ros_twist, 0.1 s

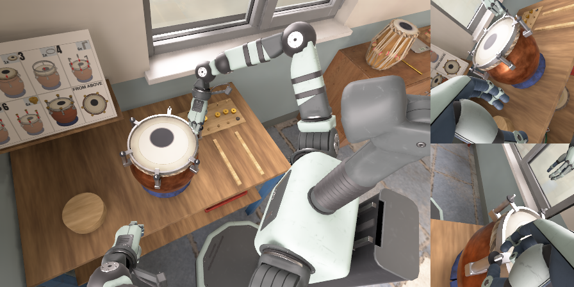R 441 -196 267, -9 -2 -100, -13 99 -1, 12, tips 14 22 91, 14 56 92, 6 37 59, -8 34 53. L 397 242 322, -3 -1 -100, -51 86 0, 43, tips 13 -12 105, 20 -67 105, 5 -67 105, -8 -34 55. Base. Camera 246 316 1012, 13 -54 -83, -90 -42 13

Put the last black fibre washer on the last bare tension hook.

right_twist: {linear: {x: 0.003, y: 0.002, z: 0.081}, angular: {x: 0.00, y: 0.00, z: 0.00}}
right_gripper: {position: 0.012}
right_thumb: {thumb_x: 0.000, thumb_y: 0.000, thumb_z: 0.000}
right_index: {index_x: 0.000, index_y: 0.000, index_z: 0.000}
right_middle: {middle_x: 0.000, middle_y: 0.000, middle_z: 0.000}
right_ring: {ring_x: 0.000, ring_y: 0.000, ring_z: 0.000}
left_twist: {linear: {x: 0.000, y: 0.000, z: 0.000}, angular: {x: 0.00, y: 0.00, z: 0.00}}
left_gripper: {position: 0.043}
left_thumb: {thumb_x: 0.000, thumb_y: 0.000, thumb_z: 0.000}
left_index: {index_x: 0.000, index_y: 0.000, index_z: 0.000}
left_middle: {middle_x: 0.000, middle_y: 0.000, middle_z: 0.000}
left_ring: {ring_x: 0.000, ring_y: 0.000, ring_z: 0.000}
cmd_vel: {linear: {x: 0.000, y: 0.000}, angular: {z: 0.00}}
